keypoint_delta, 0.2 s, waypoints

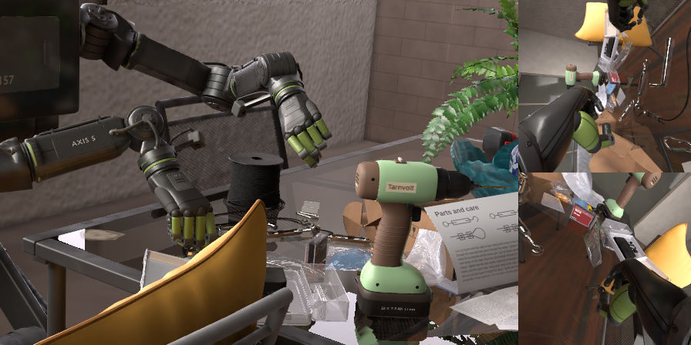R -81 479 1358, 4 100 -4, 71 -5 -71, 4, tips 18 33 106, 18 61 108, 6 43 74, -10 40 66, -21 39 60. L 133 363 1544, 59 80 -14, 16 6 98, 13, tips 17 -27 106, 17 -67 107, 7 -43 74, -10 -40 66, -21 -40 59. Camera 481, 2 24 97, 100 -7 0

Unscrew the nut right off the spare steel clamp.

R500500500503500496497500503t500505500i500495500m500500500r500500500l500500500 L500500500501501505500500496t500501500i500499500m500500499r500499499l500500499
